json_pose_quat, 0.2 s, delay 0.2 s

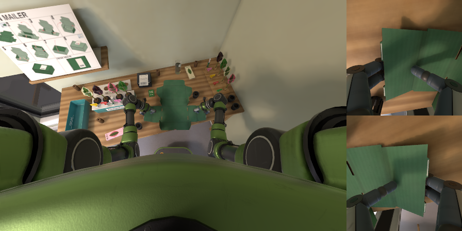R 463 -230 6, 0 7 -100, 1 -100 -7, 26, tips 0 -23 130, 12 20 131, -12 20 131. L 456 203 6, 0 -7 -100, 1 -100 7, 25, tips 0 22 130, 12 -20 131, -12 -20 131. Base. Head 0 69. Camera 89 0 910, 36 0 -93, 0 -100 0
{"right": {"position": [0.463, -0.230, 0.006], "rotation": [0.034, -0.999, -0.007, 0.000], "gripper": 0.026, "thumb": [0.000, -0.023, 0.130], "index": [0.012, 0.020, 0.131], "middle": [-0.012, 0.020, 0.131]}, "left": {"position": [0.456, 0.203, 0.006], "rotation": [0.034, 0.999, 0.007, 0.000], "gripper": 0.025, "thumb": [0.000, 0.022, 0.130], "index": [0.012, -0.020, 0.131], "middle": [-0.012, -0.020, 0.131]}, "base": [0.000, 0.000, 0.000], "head": [-0.001, 1.200]}

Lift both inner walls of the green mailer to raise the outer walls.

{"right": {"position": [0.463, -0.233, 0.012], "rotation": [0.004, -1.000, -0.007, 0.001], "gripper": 0.019, "thumb": [0.000, -0.024, 0.129], "index": [0.012, 0.011, 0.130], "middle": [-0.012, 0.011, 0.130]}, "left": {"position": [0.456, 0.205, 0.012], "rotation": [0.004, 1.000, 0.007, 0.000], "gripper": 0.011, "thumb": [0.000, 0.016, 0.129], "index": [0.012, -0.014, 0.130], "middle": [-0.012, -0.015, 0.130]}}
